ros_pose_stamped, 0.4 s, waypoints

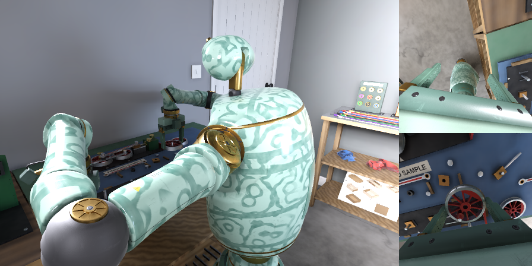R 405 -176 105, -1 0 -100, -44 -90 1, 87. L 362 366 124, -1 0 -100, 58 -82 0, 110. Base. Camera -58 717 508, 33 -88 -33, -93 -36 1
right_pose: {position: {x: 0.4047, y: -0.1763, z: 0.1055}, orientation: {x: 0.975, y: -0.223, z: -0.004, w: 0.003}}
right_gripper: {position: 0.0866}
left_pose: {position: {x: 0.3615, y: 0.3665, z: 0.1240}, orientation: {x: 0.953, y: 0.302, z: -0.003, w: 0.001}}
left_gripper: {position: 0.1100}
base: {forward: 0.0000, left: 0.0000, turn_left: 0.000}

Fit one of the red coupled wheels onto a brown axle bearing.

right_pose: {position: {x: 0.4009, y: -0.0533, z: 0.1019}, orientation: {x: 0.999, y: 0.053, z: -0.007, w: 0.000}}
right_gripper: {position: 0.0723}
left_pose: {position: {x: 0.3613, y: 0.3666, z: 0.1239}, orientation: {x: 0.953, y: 0.302, z: -0.004, w: 0.002}}
